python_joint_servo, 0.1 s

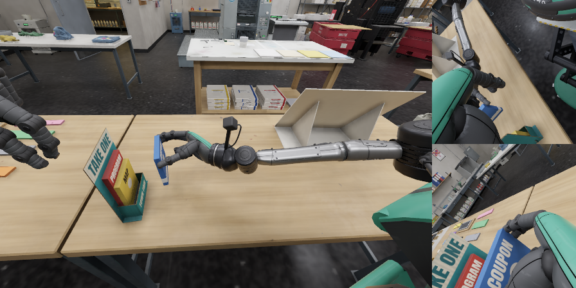R joints 76 66 -98 124 136 17 24, 471 -37 179, 12 98 -14, 99 -13 -6, 93, tips 14 -7 124, 23 101 125, 6 102 125, -11 43 56, -22 42 51. L joints 82 49 -39 108 123 -107 -41, 352 155 342, 4 4 -100, 37 93 5, 96, tips 16 13 123, 23 -104 125, 6 -106 125, -10 -40 66, -22 -39 60. Torso joints 288. Base. Camera 115 -33 492, 69 -31 -66, -38 -92 3
right.servo_j([1.334, 1.158, -1.715, 2.169, 2.381, 0.301, 0.421])
right.gripper.move(0.093)
right.move_thumb(0.014, -0.007, 0.124)
right.move_index(0.023, 0.101, 0.125)
right.move_middle(0.006, 0.102, 0.125)
right.move_ring(-0.011, 0.043, 0.056)
right.move_little(-0.022, 0.042, 0.051)
left.servo_j([1.423, 0.854, -0.688, 1.889, 2.139, -1.863, -0.712])
left.gripper.move(0.096)
left.move_thumb(0.016, 0.013, 0.123)
left.move_index(0.023, -0.104, 0.125)
left.move_middle(0.006, -0.106, 0.125)
left.move_ring(-0.010, -0.040, 0.066)
left.move_little(-0.022, -0.039, 0.060)
torso.move(0.288)
base.move(0.000, 0.000, 0.000)

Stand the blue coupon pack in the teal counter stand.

right.servo_j([1.257, 1.036, -1.750, 2.219, 2.359, 0.595, 0.327])
right.gripper.move(0.078)
right.move_thumb(0.017, 0.030, 0.125)
right.move_index(0.022, 0.080, 0.128)
right.move_middle(0.006, 0.086, 0.126)
right.move_ring(-0.010, 0.043, 0.056)
right.move_little(-0.021, 0.041, 0.051)
left.servo_j([1.421, 0.854, -0.688, 1.890, 2.138, -1.862, -0.713])
left.move_index(0.023, -0.106, 0.124)
left.move_little(-0.021, -0.039, 0.060)
